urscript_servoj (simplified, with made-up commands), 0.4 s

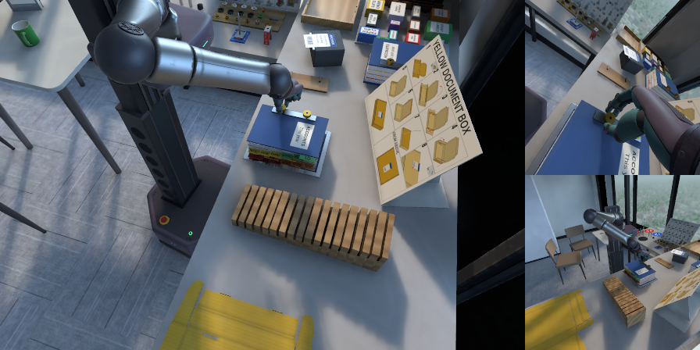R joints 53 73 62 113 140 -37 107, 410 87 108, -1 1 -100, -11 99 1, 18, tips 14 30 124, 25 63 126, 6 62 125, -10 43 55, -22 42 51. Torso joints 892. Base. Camera 708 -597 882, -26 47 -84, 89 45 -2
servoj([0.9218, 1.2744, 1.0831, 1.9698, 2.4370, -0.6500, 1.8744])
rq_move(208)
set_thumb([0.014, 0.030, 0.124])
set_index([0.025, 0.063, 0.126])
set_middle([0.006, 0.062, 0.125])
set_ring([-0.010, 0.043, 0.055])
set_little([-0.022, 0.042, 0.051])
set_torso([0.892])
set_base([0.000, 0.000, 0.0000])

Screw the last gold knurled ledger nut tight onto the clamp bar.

servoj([0.7429, 1.3959, 1.1670, 1.7336, 2.3984, -1.1965, 1.3576])
rq_move(173)
set_thumb([0.015, 0.024, 0.124])
set_index([0.024, 0.070, 0.125])
set_middle([0.006, 0.069, 0.125])
set_ring([-0.010, 0.041, 0.060])
set_little([-0.021, 0.039, 0.054])
set_base([0.000, 0.000, 0.0001])
